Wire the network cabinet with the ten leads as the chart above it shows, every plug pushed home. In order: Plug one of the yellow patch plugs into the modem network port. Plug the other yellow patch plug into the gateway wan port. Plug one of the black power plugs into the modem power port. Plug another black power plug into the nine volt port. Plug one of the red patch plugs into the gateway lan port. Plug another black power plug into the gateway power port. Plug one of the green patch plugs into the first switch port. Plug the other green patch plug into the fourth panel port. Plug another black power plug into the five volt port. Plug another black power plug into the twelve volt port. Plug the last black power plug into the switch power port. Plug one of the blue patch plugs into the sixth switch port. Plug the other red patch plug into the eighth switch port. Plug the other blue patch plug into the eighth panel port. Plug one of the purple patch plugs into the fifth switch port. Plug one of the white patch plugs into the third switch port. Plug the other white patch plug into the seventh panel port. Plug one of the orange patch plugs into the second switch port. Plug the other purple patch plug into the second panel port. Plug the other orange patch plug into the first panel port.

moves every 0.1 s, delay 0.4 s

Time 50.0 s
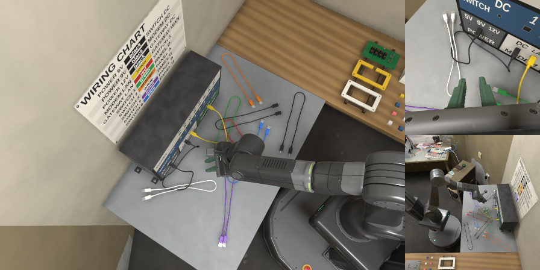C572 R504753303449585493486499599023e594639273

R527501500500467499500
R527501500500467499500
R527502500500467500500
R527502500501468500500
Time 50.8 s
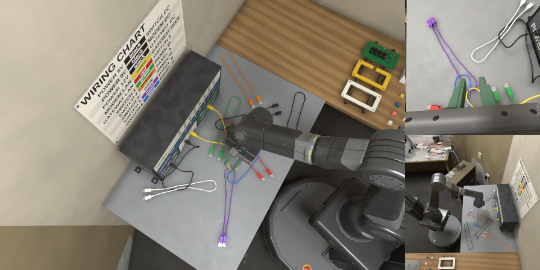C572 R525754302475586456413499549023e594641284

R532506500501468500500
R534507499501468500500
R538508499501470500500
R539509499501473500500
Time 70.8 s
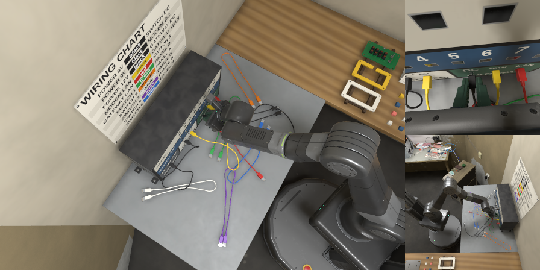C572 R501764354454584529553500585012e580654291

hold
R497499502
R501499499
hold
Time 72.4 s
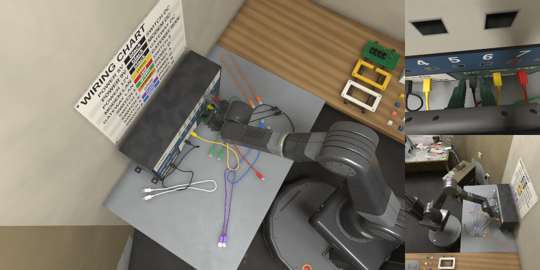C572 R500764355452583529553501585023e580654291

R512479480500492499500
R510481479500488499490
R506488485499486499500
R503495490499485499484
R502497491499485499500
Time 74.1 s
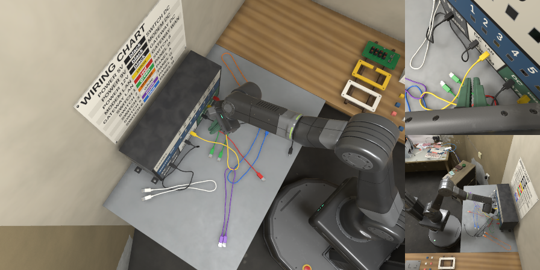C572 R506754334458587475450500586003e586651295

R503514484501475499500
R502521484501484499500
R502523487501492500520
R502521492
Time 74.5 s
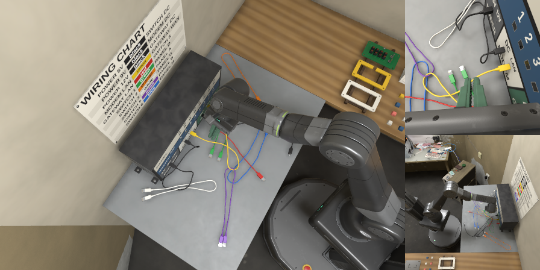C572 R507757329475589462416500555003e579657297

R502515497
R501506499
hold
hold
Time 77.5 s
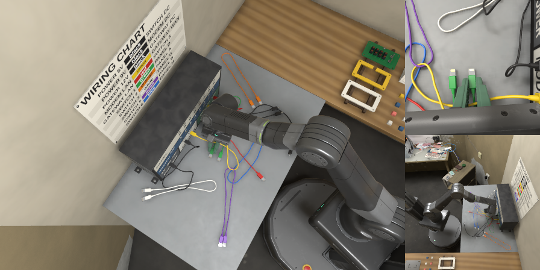C572 R507776323484589457407501536012e571665299

R495472486500501501500
R496464493499507501500
R495463498499514500500
R496470501499523500500
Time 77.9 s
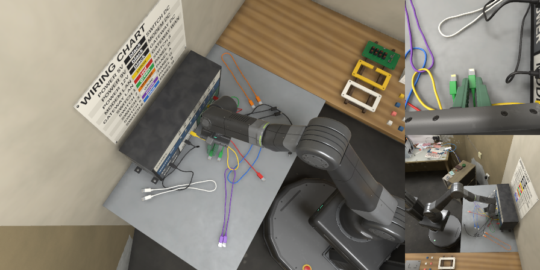C572 R506775318484589457407501536012e572663296

R496479501499529501500
R497485501499531501500
R497486500500532501500
R498487500500532501500
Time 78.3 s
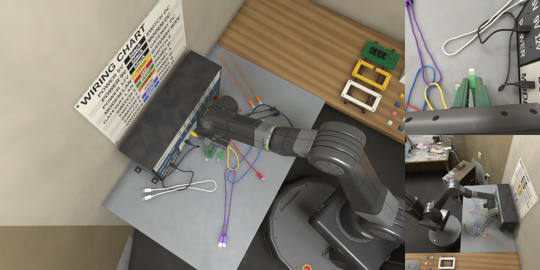C572 R503760316477588459413500550012e579654291

R498487501500532501500
R498488501500532501500
R497487500500532502500
R497487500500533502500
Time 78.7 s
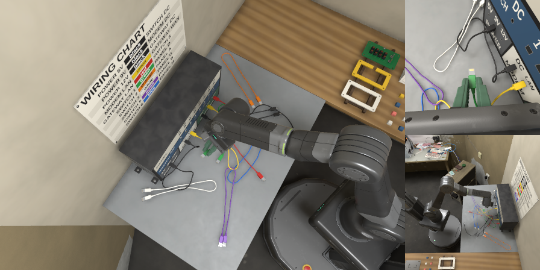C572 R501754316460588474445500584012e586646285

R497488501500532501500
R496490501500526501500
R496492501500520501500
R496494500500517501500
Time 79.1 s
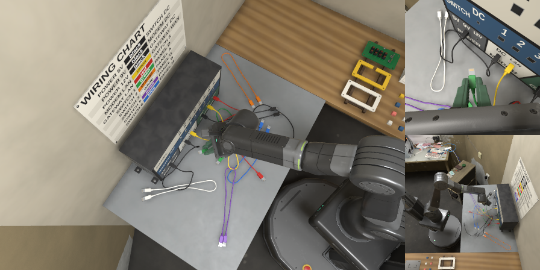C572 R500748317450587498496500600012e592641277

R495493501501516501500
R492493502501519501500
R488494504500521501500
R484503507500514500500
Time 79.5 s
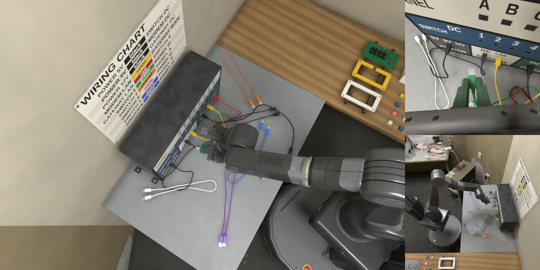C572 R498745317451586513526500597012e592640272

R482510510
R484510510
R487505508
R494501505500500501500
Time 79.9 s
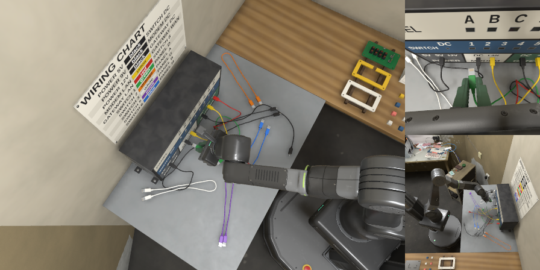C572 R493743318456586526551500586012e587642270

hold
hold
R501499500
hold
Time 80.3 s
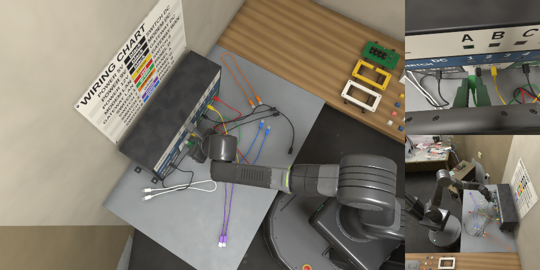C572 R486747322456586527552499585012e582647273

hold
hold
hold
hold
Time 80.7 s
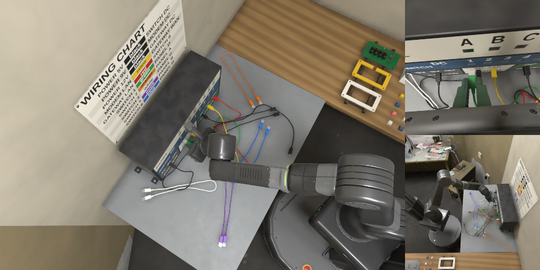C572 R486747322456586527552500585012e582647273

hold
hold
hold
hold
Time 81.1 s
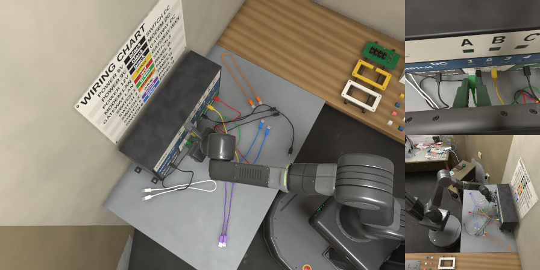C572 R486747322456586527552500585012e582647273

hold
hold
hold
hold
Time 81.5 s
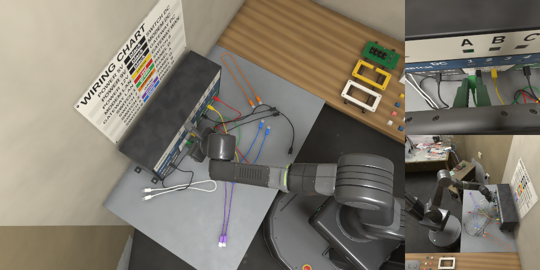C572 R486747322456586527552500585012e582647273

hold
hold
hold
hold
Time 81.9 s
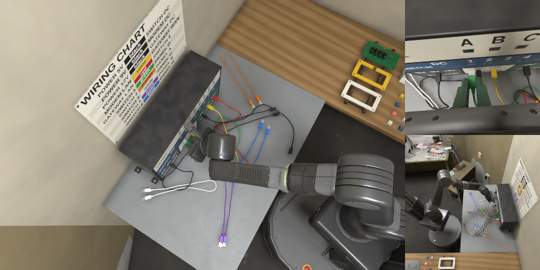C572 R486747322456586527552500585012e582647273

hold
hold
hold
hold
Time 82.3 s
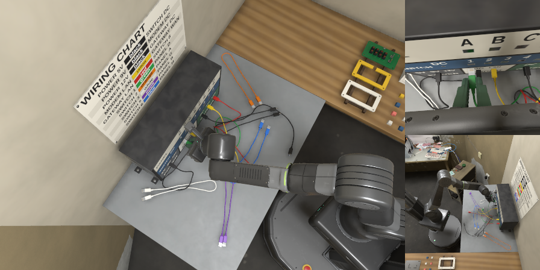C572 R486747322456586527552500585012e582647273

R499499501500501500500
R496499503500502501500
R494499504
R494499505
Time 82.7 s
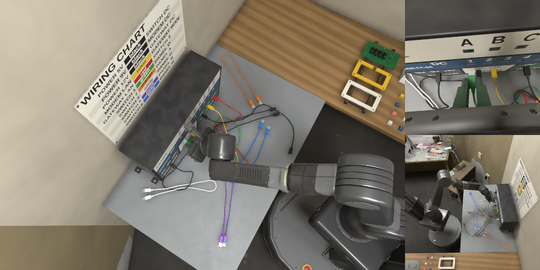C572 R486747322456586527552500585012e582647273

R495499505
R494499505
R492499505
R493499505
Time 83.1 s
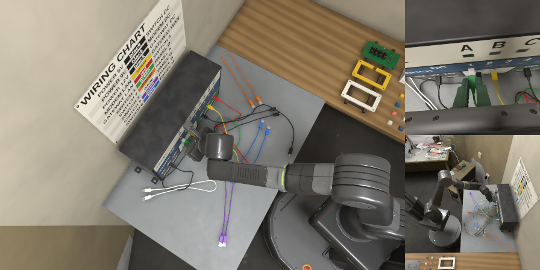C572 R484747324456585528554500584012e580648273

R492499505
R492499505
hold
hold
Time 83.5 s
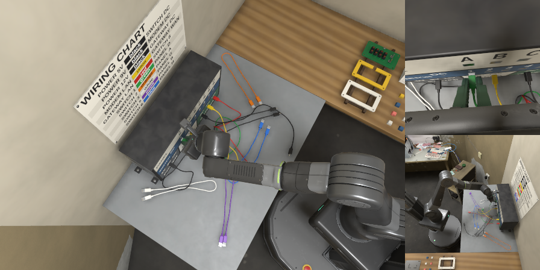C572 R482747325457586528554500584012e578650274

R498499502
R501499500
R502499499
hold
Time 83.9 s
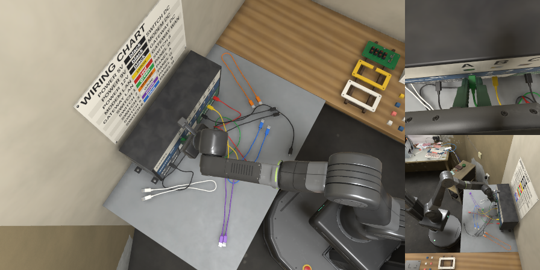C572 R482747325458586527554500584012e577650274

hold
hold
hold
hold
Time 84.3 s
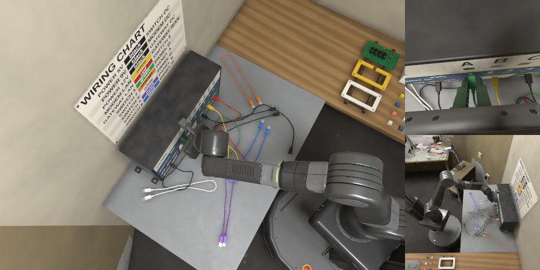C572 R482747325456585528554500584012e578649274

R502498499
hold
hold
R502498499500500500511
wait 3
R502499500
hold
R504496499
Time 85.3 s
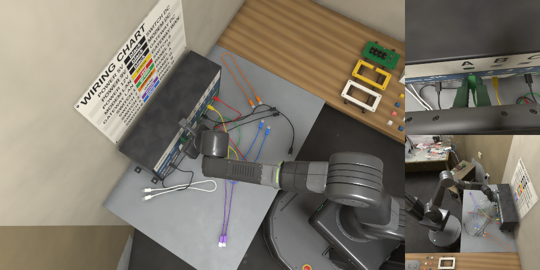C572 R482747325456585528554500584023e578649274

R508488496
R518484492500498500484
R529485487499494500500
R532489487499490500500
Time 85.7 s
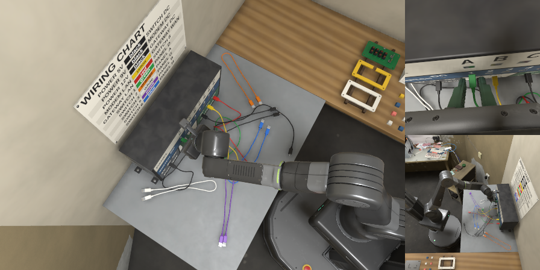C572 R482747325456585528554500584023e579649274

R525495490500487500500
R518501493500485500500
R516502494500485500500
R515502495500485500500
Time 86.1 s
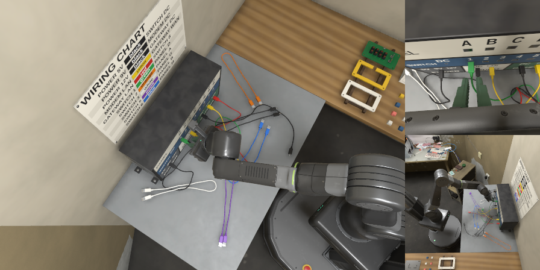C572 R494741320453585523544500590003e589641271

R514502496500484500500
R513503496500484499500
R513503496500484499500
R514505495500481500500
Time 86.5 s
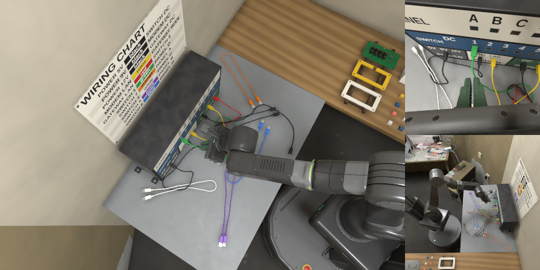C572 R500742317449585512523500597003e595639272

R517509495499475500500
R519513495499470500500
R518517496500468500500
R517521497500469500500
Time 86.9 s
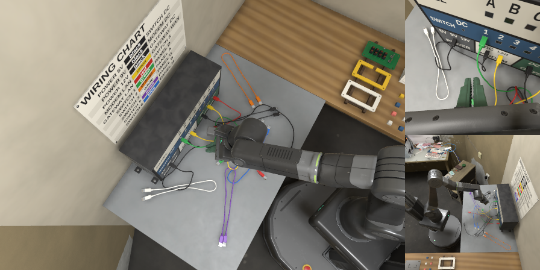C572 R504744316448585500501500600003e598638275

R516526498500470499500
R515529499500477500500
R513533500500487500500
R510531499500494500520
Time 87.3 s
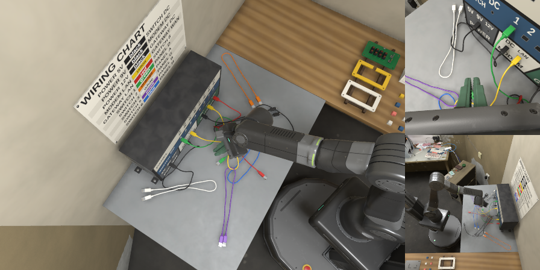C572 R512751314453585477457501590003e595641282

R505525499
R502516500
hold
hold
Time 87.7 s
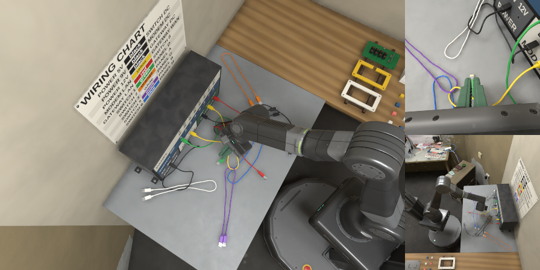C572 R517766313460585467437501578003e589647289

hold
hold
hold
hold
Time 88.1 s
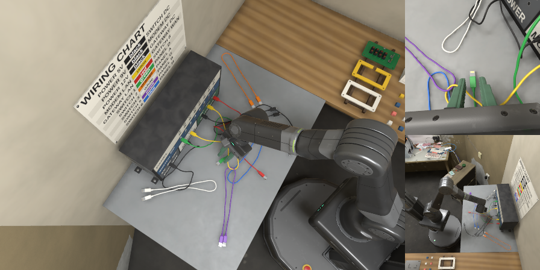C572 R517769313460586467437501578023e587648291

hold
hold
R500500500
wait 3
R501506500501500499500
R502513500502501499500
R501517499502501499500
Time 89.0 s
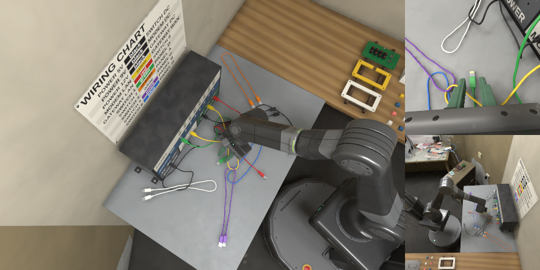C572 R517769314460586467437501578023e586649291

R501515499502500499500
R502509499502500499500
hold
R501499500
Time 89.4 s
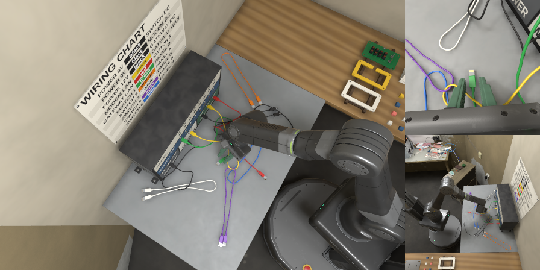C572 R517774314461587469438500578023e584650291

R500499500500500500477
hold
hold
hold
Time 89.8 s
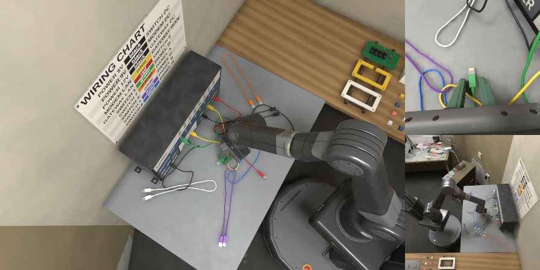C572 R517776314462588471438499578023e583651291

hold
hold
hold
hold
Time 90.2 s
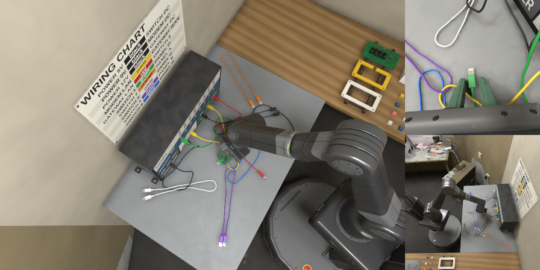C572 R517776314462588471438499578012e583651291

hold
R506492503
R511482508
R517468512
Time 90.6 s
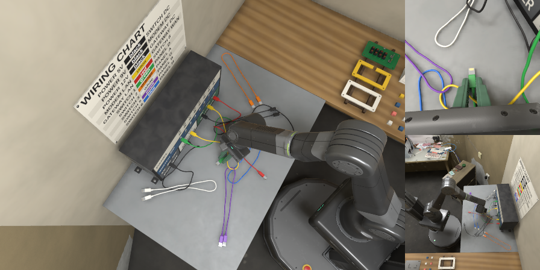C572 R517776314462588471438499578012e583651291

R521458513500502500500
R519452510500511500500
R514452506499522500500
R507456505499528500500
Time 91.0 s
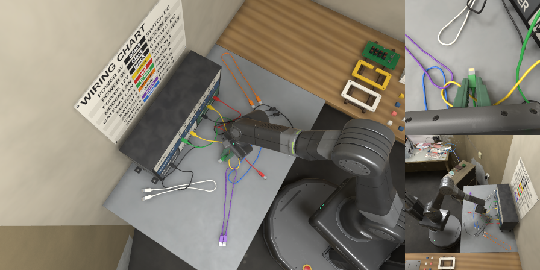C572 R522767317462588471438499579012e588647291

R500460507500531500500
R493465511500532501500
R488469513500533501500
R483474516500533501500
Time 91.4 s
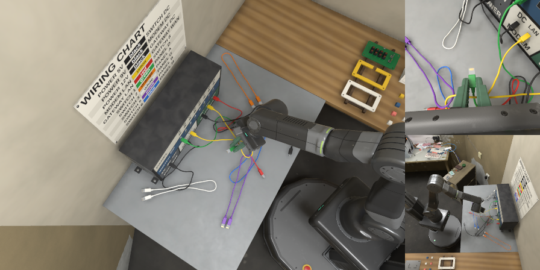C572 R527749320455587481462500592012e604636282

R478477518501533501500
R474479521501532501500
R472481522500529501500
R472485522500522501500
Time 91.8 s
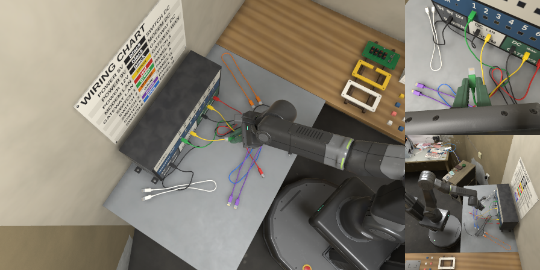C572 R522736326451587505509500600012e610632274

R474490520501514501500
R478500517
R480509514500502500500
R484510511
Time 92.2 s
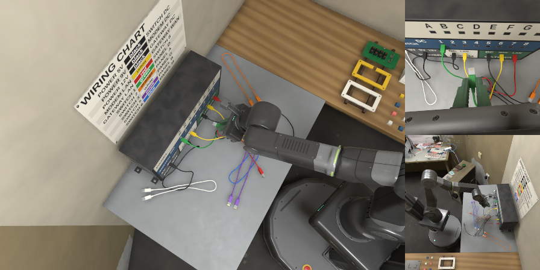C572 R509728336457587526550499586012e604635274

R487506508
R493501504
hold
hold
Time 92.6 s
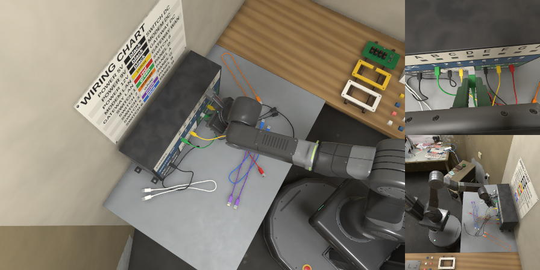C572 R501731341458587527553499585012e594640278

hold
hold
hold
hold
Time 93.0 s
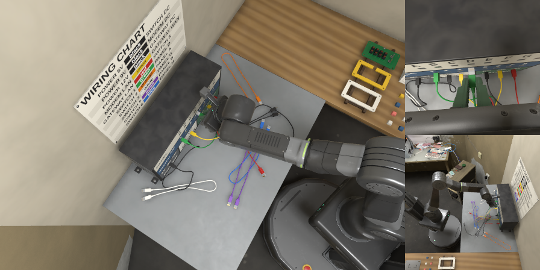C572 R499731343458587527553499585012e593641279

hold
hold
hold
hold
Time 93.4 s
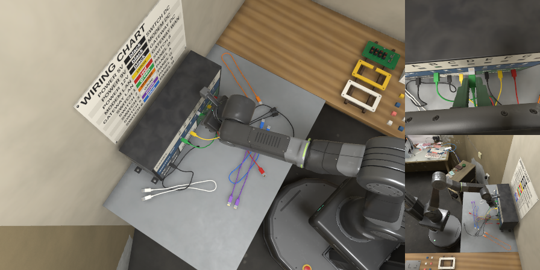C572 R499731343458587527553499585012e593641279

hold
hold
hold
hold
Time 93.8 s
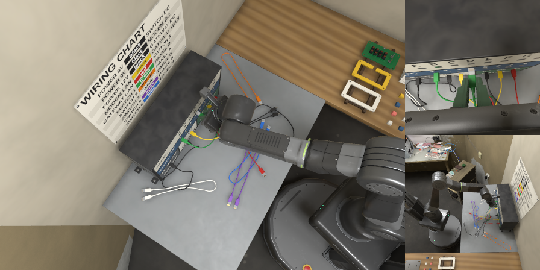C572 R499731343458587527553499585012e593641279

hold
hold
hold
hold
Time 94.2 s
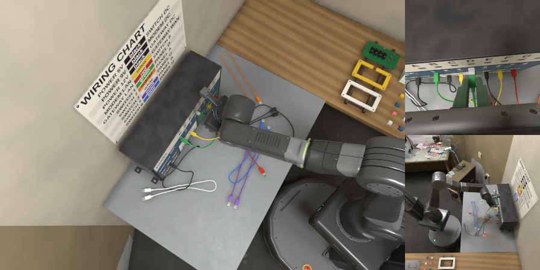C572 R499731343458587527553499585012e593641279

hold
hold
hold
hold
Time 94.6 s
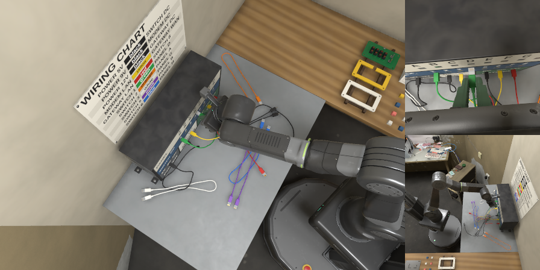C572 R499731343458587527553499585012e593641279

hold
R499499502500500501500
R496499504501501502500
R494499505
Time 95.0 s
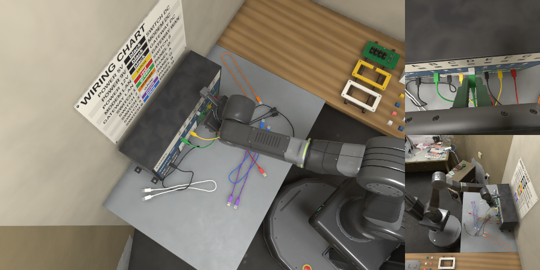C572 R499731343458587527553499585012e593641279

R494499504
R495499504
R493499505
R492499506
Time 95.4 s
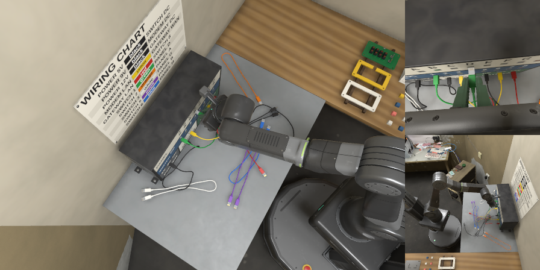C572 R497731344457586528554500584012e592642280

R492499506
R491499506
R493499505
R493499505
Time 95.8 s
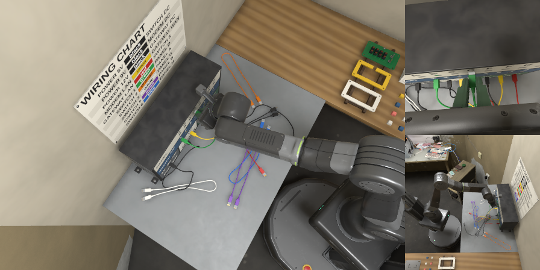C572 R495731345458587527554500584012e589643281

hold
R497500503
R500500501
R501500501
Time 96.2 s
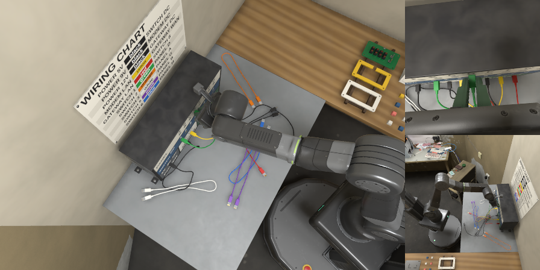C572 R494731346459587527554500584012e588644281

R501499501
hold
hold
R501499501500500500511
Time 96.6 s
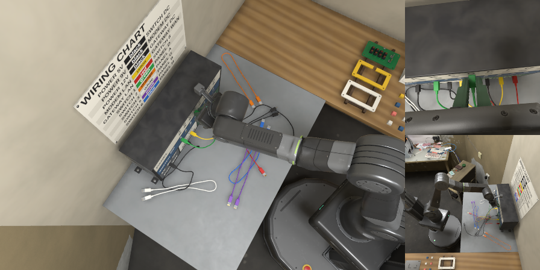C572 R494731345457586528554500584012e589644281

hold
hold
hold
hold
hold
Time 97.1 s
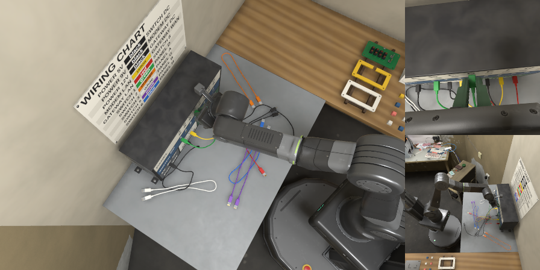C572 R495731346457586527554500584012e589644281

R503495498
R508488496
R519483497500501501500
R532482502500503501500
